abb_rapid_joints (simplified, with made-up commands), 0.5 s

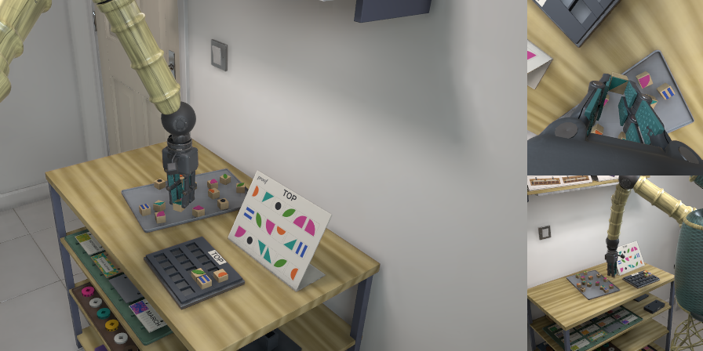R joints 127 -8 -17 114 -126 23 128, 658 -309 91, 2 0 -100, 5 100 0, 25. Torso joints 701. Base. Camera -411 -934 825, 83 30 -47, 37 -93 4
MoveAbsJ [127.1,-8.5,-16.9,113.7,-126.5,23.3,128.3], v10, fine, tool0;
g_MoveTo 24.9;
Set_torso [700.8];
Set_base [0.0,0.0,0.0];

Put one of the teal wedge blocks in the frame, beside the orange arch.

MoveAbsJ [131.5,7.3,-16.8,121.5,-139.1,12.2,97.0], v300, fine, tool0;
g_MoveTo 15.0;
Set_torso [702.3];
